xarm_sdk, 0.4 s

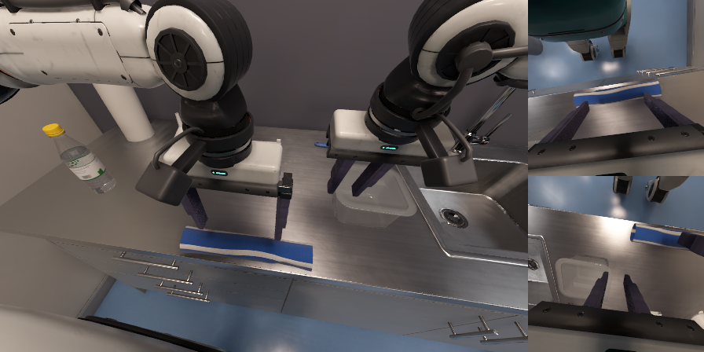R 416 -88 1080, 26 2 -97, -6 100 0, 36. L 303 95 1060, 0 -1 -100, -5 100 -1, 128. Base. Camera 149 17 1349, 69 15 -71, 21 -98 0
right.set_servo_cartesian([415.6, -87.8, 1080.4, 179.9, 14.9, -176.8])
right.set_gripper_position(242)
left.set_servo_cartesian([303.2, 94.9, 1060.0, -179.7, -0.2, -177.0])
left.set_gripper_position(850)
base.move(0.0, 0.0, 0.0)

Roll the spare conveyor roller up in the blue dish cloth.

right.set_servo_cartesian([415.7, -87.9, 1080.2, 179.9, 14.9, -176.8])
left.set_servo_cartesian([303.2, 94.9, 1069.0, -179.9, -0.2, -177.1])
base.move(-0.2, 0.1, 0.0)
